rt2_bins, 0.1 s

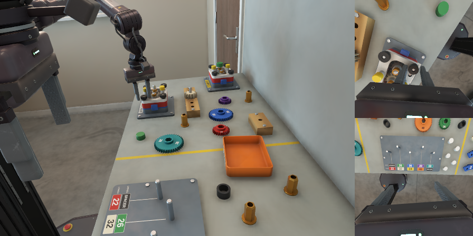R 340 -437 313, 0 0 -100, 0 -100 0, 110. L 434 190 87, 0 0 -100, -97 -25 0, 34. Base. Camera 483 -712 470, 8 87 -49, 99 -14 -9

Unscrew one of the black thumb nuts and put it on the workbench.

0 128 128 128 128 128 128 0 128 128 128 128 128 83 175 128 128 128
